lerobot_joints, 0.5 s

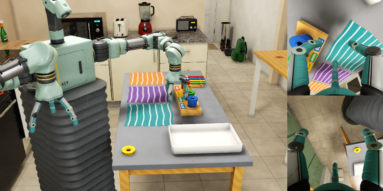R joints 101 56 -74 132 -116 132 121, 342 -248 252, 0 0 -100, 0 100 0, 142, tips 0 -82 147, 71 41 147, -71 41 147. L joints 87 79 -87 118 -126 110 -74, 378 421 115, 0 0 -100, 23 -97 0, 78, tips 0 47 147, 40 -23 147, -41 -24 147. Torso joints 391. Base. Camera 1195 -689 739, -62 67 -41, 74 67 -3
{"right_j1.pos": 101.4, "right_j2.pos": 56.3, "right_j3.pos": -73.6, "right_j4.pos": 131.5, "right_j5.pos": -116.0, "right_j6.pos": 132.2, "right_j7.pos": 120.6, "right_grip.pos": 100, "right_thumb_x.pos": 0.0, "right_thumb_y.pos": -81.8, "right_thumb_z.pos": 146.7, "right_index_x.pos": 70.7, "right_index_y.pos": 40.8, "right_index_z.pos": 146.7, "right_middle_x.pos": -70.7, "right_middle_y.pos": 40.8, "right_middle_z.pos": 146.7, "left_j1.pos": 87.1, "left_j2.pos": 79.2, "left_j3.pos": -87.1, "left_j4.pos": 117.9, "left_j5.pos": -126.3, "left_j6.pos": 109.8, "left_j7.pos": -73.6, "left_grip.pos": 55, "left_thumb_x.pos": 0.0, "left_thumb_y.pos": 47.2, "left_thumb_z.pos": 146.8, "left_index_x.pos": 40.5, "left_index_y.pos": -23.3, "left_index_z.pos": 146.6, "left_middle_x.pos": -41.2, "left_middle_y.pos": -23.7, "left_middle_z.pos": 147.0, "t1.pos": 390.7, "forward.pos": 0.0, "left.pos": 0.0, "turn_left.pos": 0.0}

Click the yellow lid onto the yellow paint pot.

{"right_j1.pos": 101.4, "right_j2.pos": 56.4, "right_j3.pos": -73.6, "right_j4.pos": 131.6, "right_j5.pos": -116.0, "right_j6.pos": 132.2, "right_j7.pos": 120.6, "right_grip.pos": 100, "right_thumb_x.pos": 0.0, "right_thumb_y.pos": -81.8, "right_thumb_z.pos": 146.7, "right_index_x.pos": 70.7, "right_index_y.pos": 40.8, "right_index_z.pos": 146.8, "right_middle_x.pos": -70.7, "right_middle_y.pos": 40.8, "right_middle_z.pos": 146.8, "left_j1.pos": 85.0, "left_j2.pos": 63.1, "left_j3.pos": -84.2, "left_j4.pos": 125.7, "left_j5.pos": -128.2, "left_j6.pos": 112.7, "left_j7.pos": -51.3, "left_grip.pos": 55, "left_thumb_x.pos": 0.0, "left_thumb_y.pos": 47.2, "left_thumb_z.pos": 146.8, "left_index_x.pos": 40.7, "left_index_y.pos": -23.6, "left_index_z.pos": 146.6, "left_middle_x.pos": -41.2, "left_middle_y.pos": -23.6, "left_middle_z.pos": 147.1, "t1.pos": 390.7, "forward.pos": 0.0, "left.pos": 0.0, "turn_left.pos": 0.0}
